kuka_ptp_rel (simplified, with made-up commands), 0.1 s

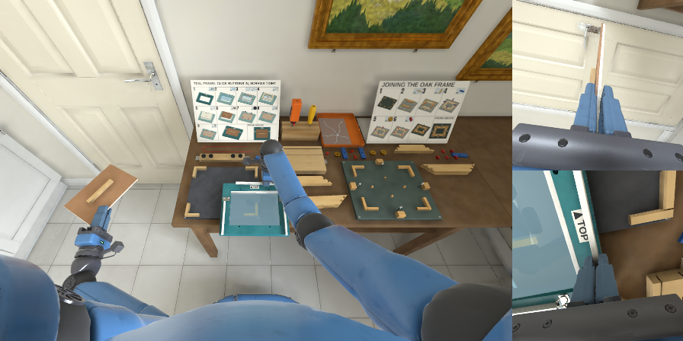R joints -18 32 58 1 -87 108, 604 -44 53, 4 4 -100, 100 0 4, 6. L joints 67 -10 96 92 -62 -4, 415 502 179, 100 9 -1, -1 -1 -100, 10. Torso joints 711. Base. Head 0 55. Camera 103 0 856, 57 0 -82, 0 -100 0

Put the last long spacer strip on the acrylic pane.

R: PTP_REL {A1 -1.00, A2 -2.80, A3 5.66, A4 -0.61, A5 -2.90, A6 2.53}
R: GRIP(0.0)
L: GRIP(0.0)
